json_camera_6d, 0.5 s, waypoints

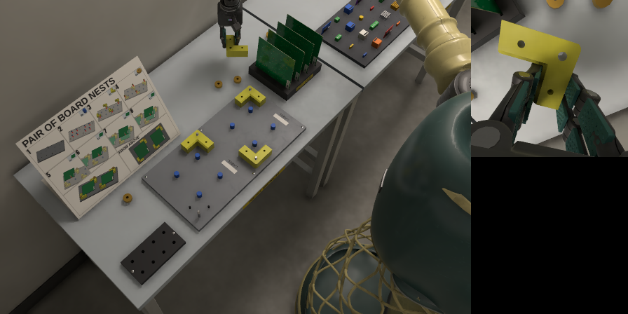R -18 -411 1668, 0 50 87, -100 1 -1, 29. Base. Camera 1317, 0 -50 -86
{"arm": {"position": [-0.018, -0.411, 1.668], "rotation": [0.012, 0.867, -0.499, -1.000, 0.011, -0.006], "gripper": 0.029}, "base": [0.000, 0.000, 0.000]}

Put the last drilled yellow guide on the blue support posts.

{"arm": {"position": [-0.063, -0.250, 1.573], "rotation": [0.291, 0.826, -0.482, -0.957, 0.249, -0.151], "gripper": 0.021}, "base": [0.000, 0.000, 0.000]}
